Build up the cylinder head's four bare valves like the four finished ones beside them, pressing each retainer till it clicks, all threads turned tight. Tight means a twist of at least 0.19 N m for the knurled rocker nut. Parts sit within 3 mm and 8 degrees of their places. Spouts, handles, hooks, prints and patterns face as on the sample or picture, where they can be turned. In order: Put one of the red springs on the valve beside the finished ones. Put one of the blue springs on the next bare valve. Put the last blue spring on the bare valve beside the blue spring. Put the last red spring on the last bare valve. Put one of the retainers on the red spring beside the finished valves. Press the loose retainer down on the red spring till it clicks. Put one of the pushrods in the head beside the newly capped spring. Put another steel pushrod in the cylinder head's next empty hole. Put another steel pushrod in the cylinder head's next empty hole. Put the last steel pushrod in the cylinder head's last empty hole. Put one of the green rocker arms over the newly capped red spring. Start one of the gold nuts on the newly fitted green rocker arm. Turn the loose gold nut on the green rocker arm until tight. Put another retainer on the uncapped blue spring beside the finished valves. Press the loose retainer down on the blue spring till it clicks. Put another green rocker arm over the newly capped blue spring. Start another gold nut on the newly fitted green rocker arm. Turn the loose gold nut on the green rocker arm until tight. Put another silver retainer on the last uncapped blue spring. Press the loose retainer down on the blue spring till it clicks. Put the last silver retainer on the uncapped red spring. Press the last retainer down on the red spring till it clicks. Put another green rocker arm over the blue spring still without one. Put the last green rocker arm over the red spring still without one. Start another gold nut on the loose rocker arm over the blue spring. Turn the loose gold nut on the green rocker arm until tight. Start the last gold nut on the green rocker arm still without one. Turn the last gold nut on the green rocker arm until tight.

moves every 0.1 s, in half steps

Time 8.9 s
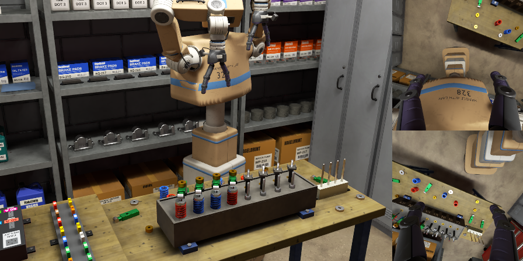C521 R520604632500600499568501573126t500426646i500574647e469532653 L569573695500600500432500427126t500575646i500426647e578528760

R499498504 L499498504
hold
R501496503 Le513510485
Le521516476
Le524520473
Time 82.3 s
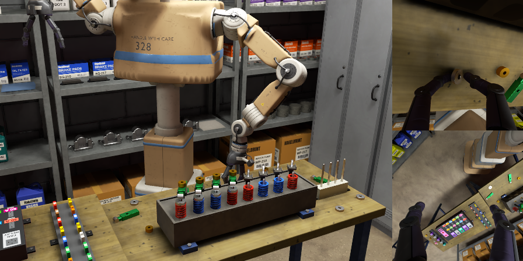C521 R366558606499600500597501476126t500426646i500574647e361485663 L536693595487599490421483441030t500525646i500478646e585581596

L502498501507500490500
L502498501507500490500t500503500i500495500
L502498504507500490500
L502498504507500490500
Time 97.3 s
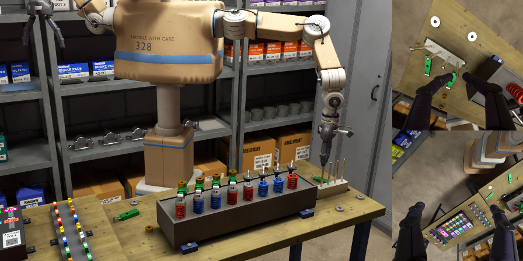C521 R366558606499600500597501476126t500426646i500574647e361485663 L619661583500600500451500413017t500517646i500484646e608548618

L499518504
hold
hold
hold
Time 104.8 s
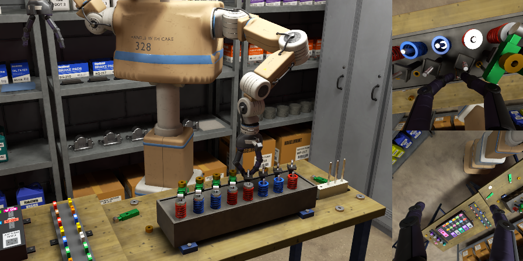C521 R366558606499600500597501476126t500426646i500574647e361485663 L545659556500600500405500468013t500515646i500486646e581557581

Lt500503500
Lt500501500
hold
Li500497501
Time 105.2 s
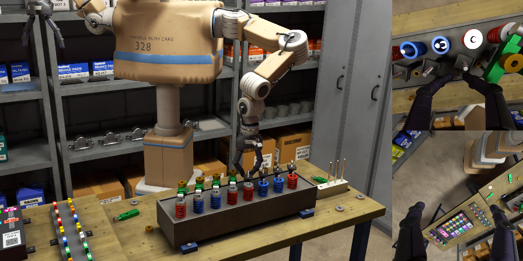C521 R366558606499600500597501476126t500426646i500574647e361485663 L545659556500600500405500468016t500517646i500485646e581557581

L501494503
L501492503i500497501
L503480502
L508460506500498500500
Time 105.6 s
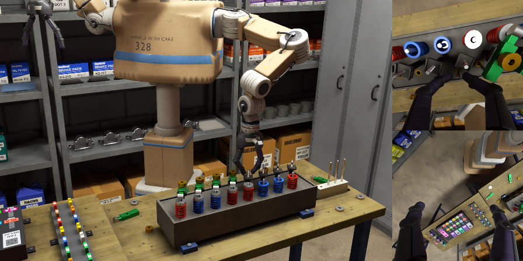C521 R366558606499600500597501476126t500426646i500574647e361485663 L546656556500600500405500468018t500517646i500482647e582556581

L527446514500492500500i500501500
L553444525502486501500i500501500
L577452533502480501500
L592468536500476500500
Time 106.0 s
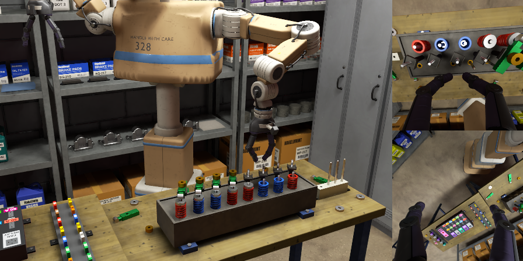C521 R366558606499600500597501476126t500426646i500574647e361485663 L556647560500600500409500459018t500517646i500483647e592550590

L601482540500474500500
L601492540500474500500
L600500542501474498500
L598506541501474498500
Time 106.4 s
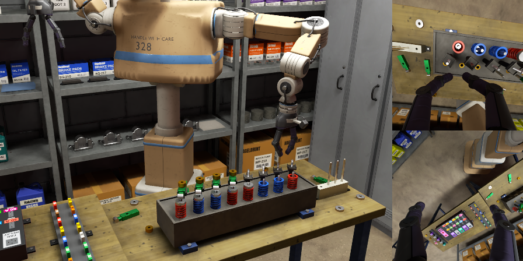C521 R366558606499600500597501476126t500426646i500574647e361485663 L580645570500600500420500440018t500517646i500483647e604548607

L598508541501474498500
L603512542500474500500
L600516542498474499500
L598518541498474499500
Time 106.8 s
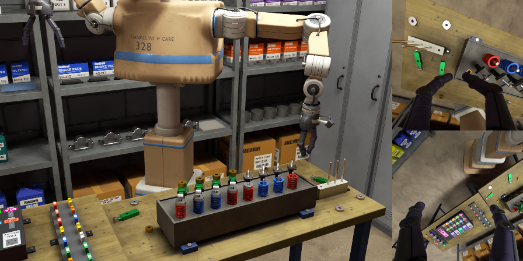C521 R366558606499600500597501476126t500426646i500574647e361485663 L602649578500600500433500426018t500517646i500483647e609547620

L592518539500474500500
L587518536500476500500e503504517
L575518532499480497500e500508510
L562518526499484497500
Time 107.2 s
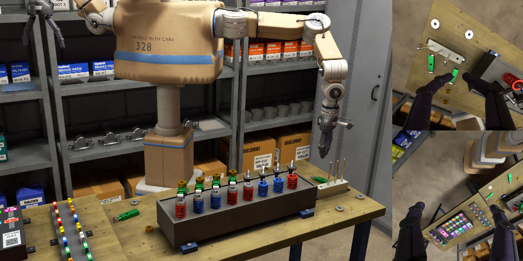C521 R366558606499600500597501476126t500426646i500574647e361485663 L620653585500600500446500416018t500517646i500483647e610547625

L548516521498488499500
L533514515498492499500
L519508511498494499500
L507502507
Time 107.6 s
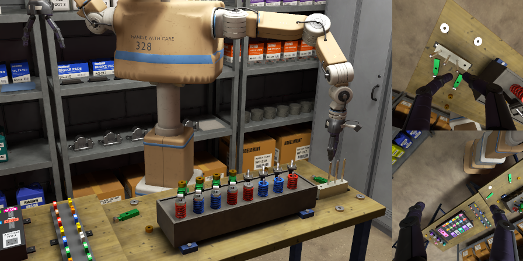C521 R366558606499600500597501476126t500426646i500574647e361484663 L627657587500600500451500413018t500517646i500483647e609548624

hold
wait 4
L496496502
hold
hold
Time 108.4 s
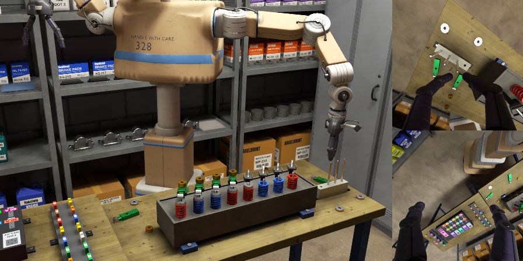C521 R366558606499600500597501476126t500426646i500574647e361484663 L626657587500600500451500413018t500517646i500483647e609548624

hold
L499512502
L499526502
L499528502501500498500
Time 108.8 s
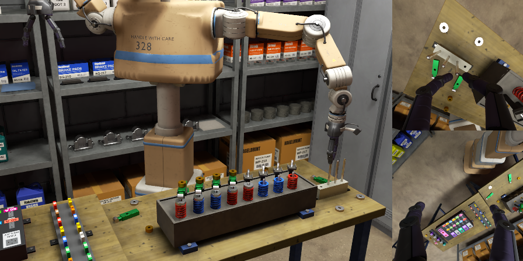C521 R366558606499600500597501476126t500426646i500574647e361484663 L626661587500600500451500413018t500517646i500483647e609548621

L501522503
L501512503500500500500
L498502503
hold
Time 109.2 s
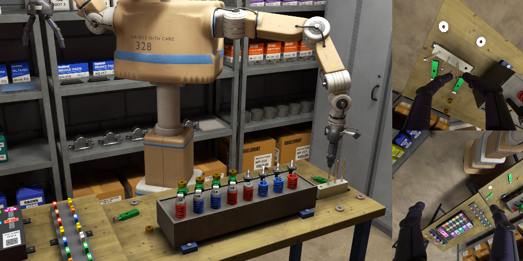C521 R366558606499600500597501476126t500426646i500574647e361484663 L627663587500600500451500413018t500517646i500483647e608550618

hold
Lt500496500i500506500
hold
Lt500496500i500506499
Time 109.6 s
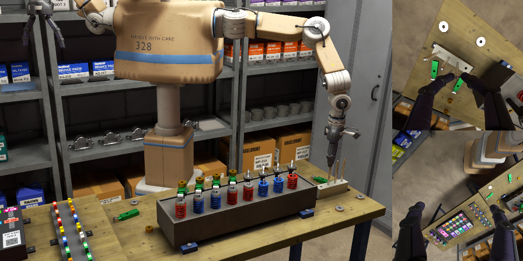C521 R366558606499600500597501476126t500426646i500574647e361484663 L627663587500600500451500413010t500514646i500488647e608550618

Lt500496500i500506499
Lt500496500i500505500
Lt500500501i500501500
Lt500495498i500509496
Lt500489494i500517491
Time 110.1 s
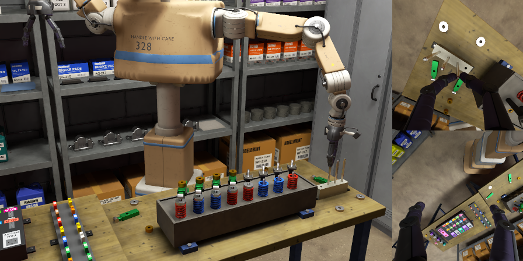C521 R366558606499600500597501476126t500426646i500574647e361484663 L627663587500600500451500413004t500512646i500491646e608550618

L499494502t500484492i500523488
L499472502i500521488
L498446503t500485493i500522488
L495420504t500490496i500515493
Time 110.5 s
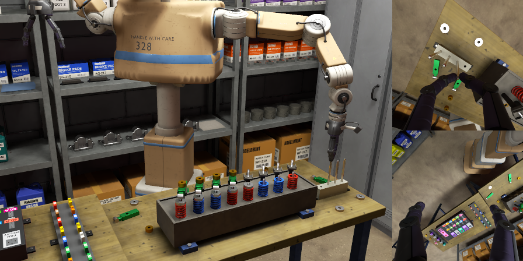C521 R366558606499600500597501476126t500426646i500574647e361484663 L627656587500600500451500413002t500511645i500492646e609548622

L488404504500502500500t500488495i500517492
L464404502500510500500t500486493i500519490
L438420501502516501500t500485493i500522489
L416436498502524501500
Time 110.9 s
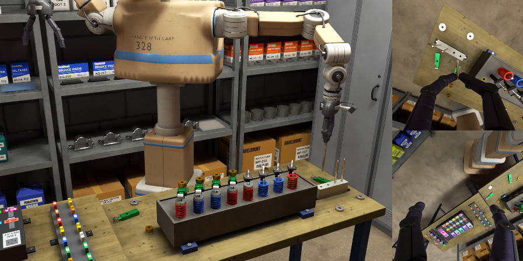C521 R366558606499600500597501476126t500426646i500574647e361484663 L618638587500600500444500417002t500510645i500492646e611544634

L401454492502528501500t500485493e499484502
L391468486502532501500e497486476
L389480482502532501500
L387488473502532501500
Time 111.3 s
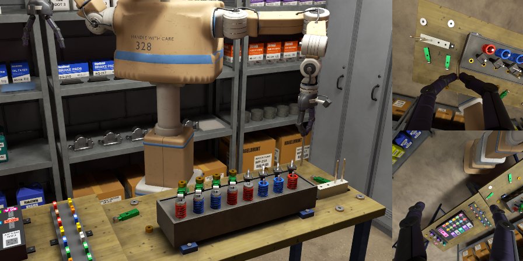C521 R366558606499600500597501476126t500426646i500574647e361484662 L598633584501600500429500430002t500510645i500492646e610542631

L392496467501532503500
L396500460501534503500t500490496i500515493
L401504456500532500500t500494497i500509496
L409508452499528502500
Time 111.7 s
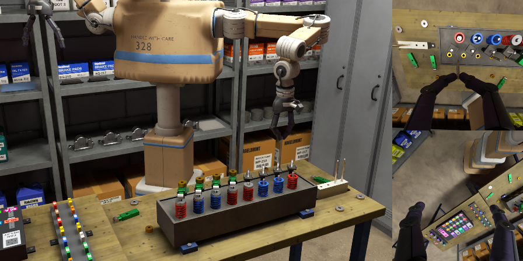C521 R366558606499600500597501476126t500426646i500574647e361484663 L574633574501600500413501451003t500511646i500491646e606546613

L423510454501526503500
L435510457499522502500
L447510464500518500500e464510439
L462510474500512500500e472504456
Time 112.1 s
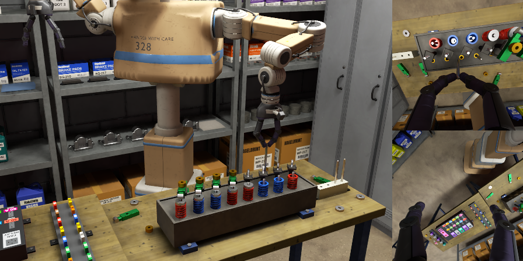C521 R366558606499600500597501476126t500426646i500574647e361485663 L561636565500600501406500465003t500511645i500491646e599550599

L475508483500508500500e477504467
L487504494e490498486
L496500499497502501500e496500495
hold
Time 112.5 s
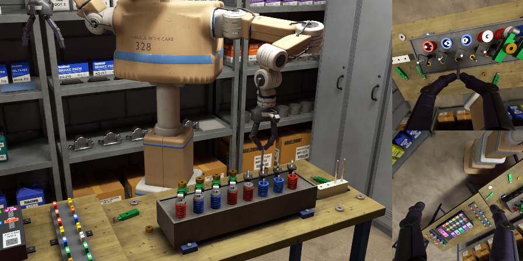C521 R366558606499600500597501476126t500426646i500574647e361485663 L559638563500600500405500468003t500511645i500491646e596550595

hold
hold
hold
L501496503
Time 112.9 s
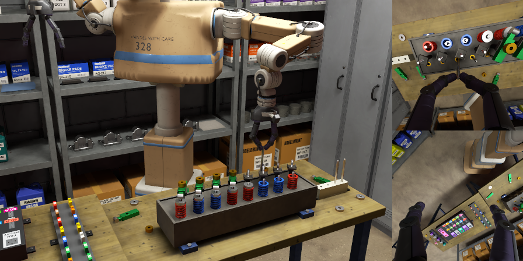C521 R366558606499600500597501476126t500426646i500574647e361485663 L559638563500600500405500468003t500511645i500491646e596550595

hold
hold
L501498503
hold
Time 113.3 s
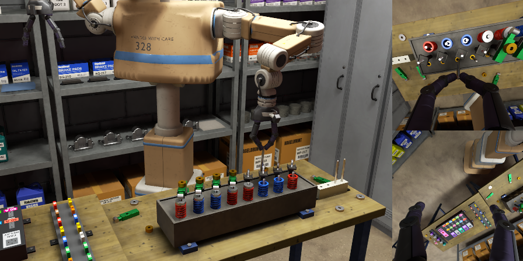C521 R366558606499600500597501476126t500426646i500574647e361485663 L559638563500600500405500468003t500511645i500491646e596550595

hold
L503500502
L507502505
L505502503
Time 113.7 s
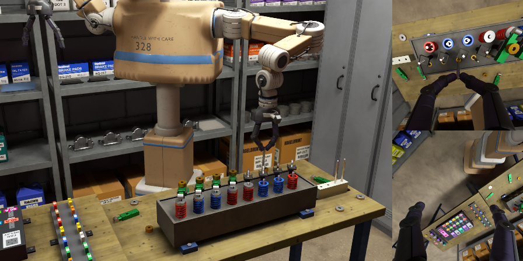C521 R366558606499600500597501476126t500426646i500574647e361485663 L560638563500600500405500468003t500511645i500491646e597550596

L501502503
L499514502
L497528501
L496544502
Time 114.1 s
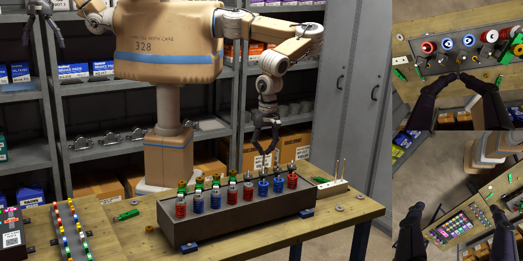C521 R366558606499600500597501476126t500426646i500574647e361485663 L560642563500600500405500468003t500511645i500491646e596552595

L496552502
L498558503t500492497i500511495
L499554502t500491496i500513494
L498542503t500489495i500516492
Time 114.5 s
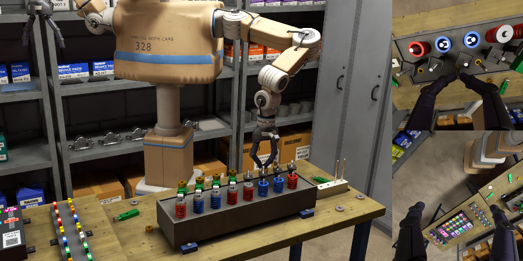C521 R366558606499600500597501476126t500426646i500574647e361485663 L559656563500600500405500468003t500511645i500491646e594557593

L499528502t500488494i500518491
L499514502t500489496i500515493
Lt500494498i500509496
hold
Lt500493497
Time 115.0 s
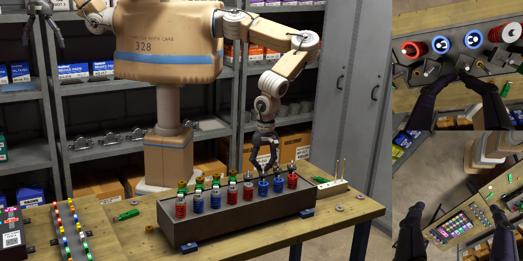C521 R366558606499600500597501476126t500426646i500574647e361485663 L559659563500600500405500468003t500511646i500491646e593559592

Lt500495498i500507497
Lt500498499i500503499
L499498502t500501500i500499500
Lt500503500i500497500
Lt500505500i500495500
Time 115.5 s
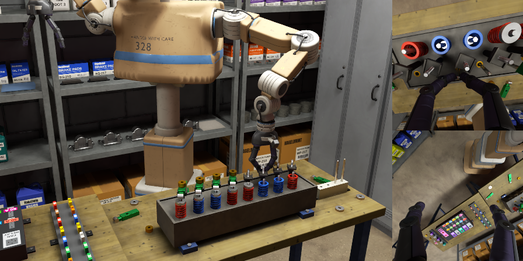C521 R366558606499600500597501476126t500426646i500574647e361485663 L559659563500600500405500468007t500513646i500489646e593559592

Lt500506500i500494500
Lt500503500
Li500496500
Li500496501
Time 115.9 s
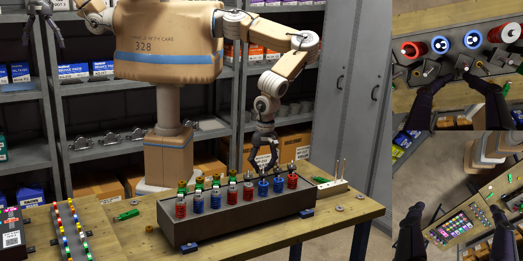C521 R366558606499600500597501476126t500426646i500574647e361485663 L559659563500600500405500468015t500518646i500486646e593559592

Li500495501
L501496503
L501494503i500495501
L502488504i500495501
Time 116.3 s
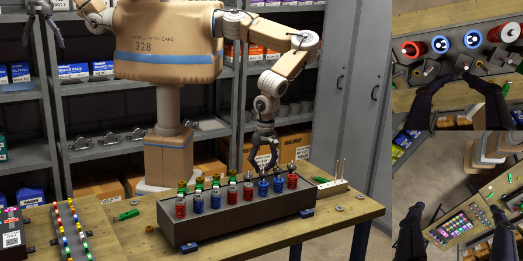C521 R366558606499600500597501476126t500426646i500574647e361485663 L559658563500600500405500468018t500518646i500483646e593559592

L507472505
L513454506500496500500i500499501
L533444515500490500500i500502500
L556446524500484500500
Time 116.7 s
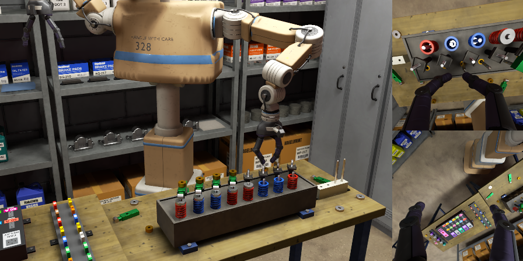C521 R366558606499600500597501476126t500426646i500574647e361485663 L565649565500600499407500463019t500518646i500482647e597554596

L578458532500478500500
L587474536503476499500
L593486538503474499500
L596496537500472500500
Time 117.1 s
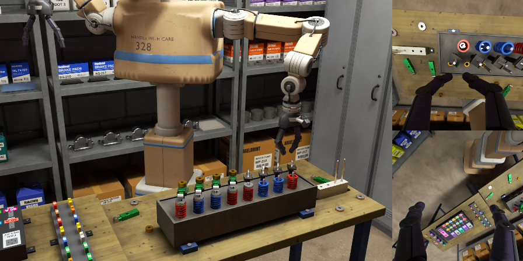C521 R366558606499600500597501476126t500426646i500574647e361485663 L584645572500600500416500446018t500517646i500482647e605549611

L595502539498474499500
L594506540500474500500
L593510538500472500500
L595514539498472499500
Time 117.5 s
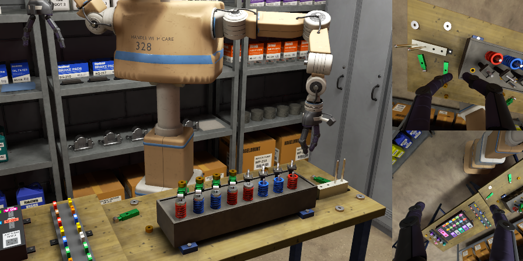C521 R366558606499600500597501476126t500426646i500574647e361485663 L604647580499600500428500430018t500517646i500483647e609545622

L593516538499474497500
L590518538501474498500
Re499500497 L581518534500476500500e502508508
L572518530498480499500
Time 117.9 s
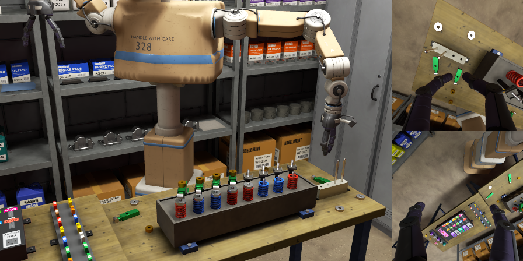C521 R366558606499600500597501476126t500426646i500574647e361485663 L623652587499600500442500418018t500517646i500483647e610544625

L561518525498482499500
L550518522498486499500
L536514518499490497500
L525512513499492497500
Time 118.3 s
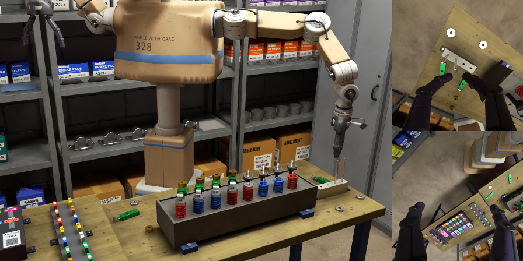C521 R366558606499600500597501476126t500426646i500574647e361485663 L633656591500600500450500413018t500517646i500483647e609546623

hold
L502500504
L499496502500500500500
hold
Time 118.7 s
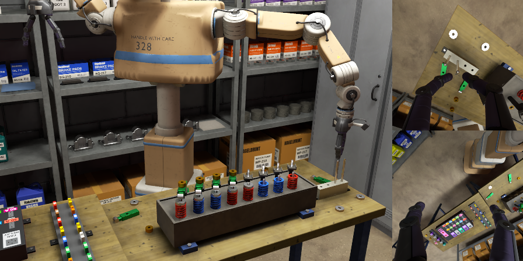C521 R366558606499600500597501476126t500426646i500574647e361485663 L634656591500600500451500413018t500517646i500483647e609547623

hold
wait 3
L496496502
hold
hold
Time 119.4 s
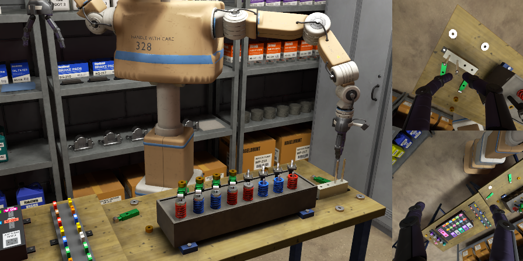C521 R366558606499600500597501476126t500426646i500574647e361485663 L634656591500600500451500413018t500517646i500483647e609547623

hold
L501512503
L501528503
L498530503
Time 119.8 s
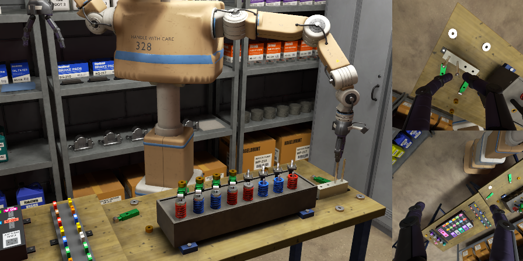C521 R366558606499600500597501476126t500426646i500574647e361485663 L634661591500600500451500413018t500517646i500483647e608548620

L499522504
L499512504
hold
hold
hold
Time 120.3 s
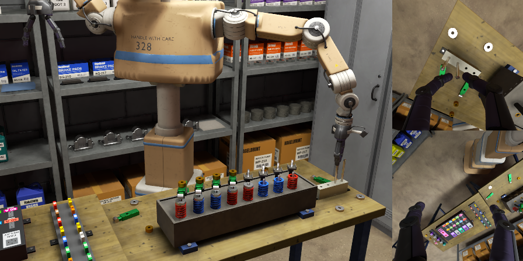C521 R366558606499600500597501476126t500426646i500574647e361485663 L634663591500600500451500413018t500517646i500483647e608550618

Lt500495500i500506500
hold
Lt500495500i500506500
Lt500495500i500506500
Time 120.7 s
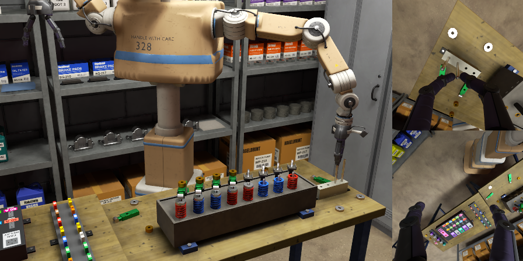C521 R366558606499600500597501476126t500426646i500574647e361485663 L634663591500600500451500413007t500512646i500488647e608550618

Lt500495500i500506500
Lt500499500i500502499
Lt500494497i500511495
Lt500488494i500520490
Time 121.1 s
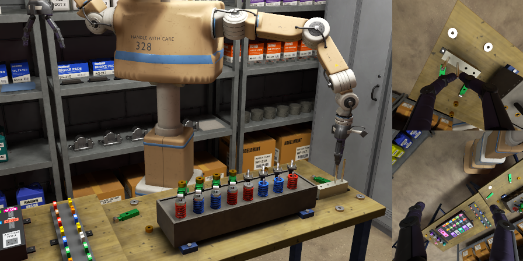C521 R366558606499600500597501476126t500426646i500574647e361485663 L634663591500600500451500413004t500511646i500490647e608550618

L499494502t500484492i500524487
L499474502t500485492
L499450502t500484492i500524487
L498428503
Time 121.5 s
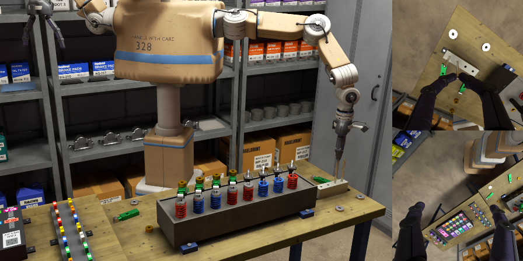C521 R366558606499600500597501476126t500426646i500574647e361485663 L634657591500600500451500413002t500510645i500491646e609548621

L491416503500502500500
L471420504500508500500
L447432503502516501500
L423446498502524501500e502484536
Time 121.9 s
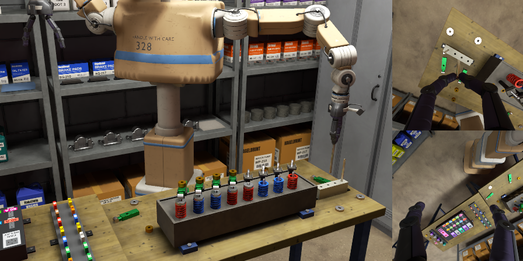C521 R366558606499600500597501476126t500426646i500574647e361485663 L629643591501600500446500416002t500509645i500491646e610541632

L410460494499528502500e501492527
L399468488499532502500e499500509
L397478485502532501500
L398484476502534501500
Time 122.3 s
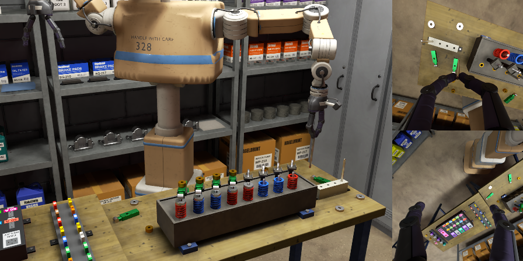C521 R366558606499600500597501476126t500426646i500574647e361485662 L606636588501600500427501432002t500509645i500491646e611540635

L400490470501532503500
L404494463501532503500
L405496459502532501500
L417498458500528500500
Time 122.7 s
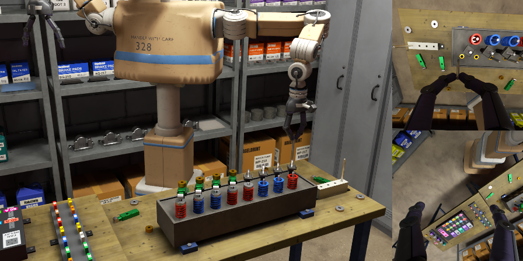C521 R366558606499600500597501476126t500426646i500574647e361485662 L586635579501600500413501451002t500509645i500491646e609543623

L428500460499526502500
L440502464499522502500
L454504468499518502500
L465506476500514500500
